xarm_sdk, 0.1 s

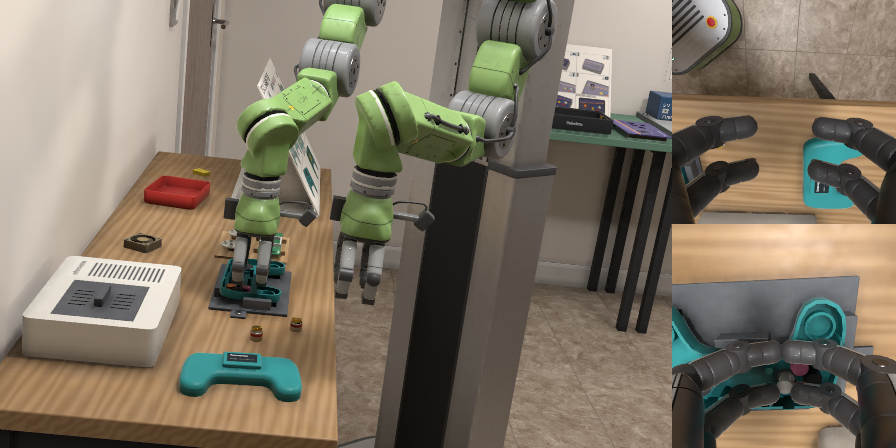R 430 56 828, 2 -2 -100, 60 80 0, 0, tips 18 -8 130, 18 5 130, -18 12 131, -18 -11 132. L 428 307 905, 5 -4 -100, 58 81 -1, 38, tips 18 27 131, 18 -27 130, -18 -27 130, -18 27 130. Base. Camera 1200 1224 1380, -59 -75 -30, -80 59 11
right.set_servo_cartesian([430.4, 56.4, 828.2, -179.8, 1.4, 143.0])
right.set_gripper_position(0)
right.move_thumb(18.4, -7.7, 130.3)
right.move_index(18.4, 5.4, 130.4)
right.move_middle(-18.4, 12.3, 131.2)
right.move_ring(-18.4, -11.4, 131.5)
left.set_servo_cartesian([427.8, 306.6, 905.0, -179.7, 3.8, 144.5])
left.set_gripper_position(253)
left.move_thumb(18.4, 26.9, 130.7)
left.move_index(18.4, -26.7, 130.4)
left.move_middle(-18.4, -26.7, 130.4)
left.move_ring(-18.4, 26.7, 130.4)
base.move(0.0, 0.0, 0.0)

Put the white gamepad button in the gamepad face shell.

right.set_gripper_position(33)
right.move_thumb(18.4, -12.2, 130.3)
right.move_index(18.4, 11.4, 130.3)
right.move_middle(-18.4, 12.3, 130.2)
right.move_ring(-18.4, -11.9, 130.5)
left.set_servo_cartesian([427.8, 306.6, 905.0, -179.8, 3.8, 144.5])
left.set_gripper_position(254)
left.move_thumb(18.4, 26.7, 130.6)
left.move_index(18.4, -26.9, 130.5)
left.move_middle(-18.4, -26.9, 130.5)
left.move_ring(-18.4, 26.9, 130.5)
base.move(0.1, 0.0, 0.0)
